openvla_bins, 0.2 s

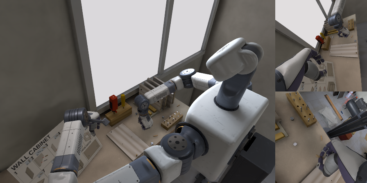R 29 225 1226, -43 54 72, 79 62 0, 0, tips 18 35 106, 19 54 108, 7 44 68, -10 41 60, -22 40 54. L -201 182 885, -3 77 64, -12 63 -77, 26, tips 15 -26 125, 24 -67 125, 6 -67 125, -10 -40 66, -21 -39 60. Base. Camera 1031, 4 -77 -64

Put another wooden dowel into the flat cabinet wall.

113 128 128 111 131 153 0 128 128 128 128 128 128 128 128 128 128 128 128 128 128 128 128 128 128 128 128 128 69 128 128 128 128 128 128 128 128 128 128 128 128 128 128 128 128 128 128
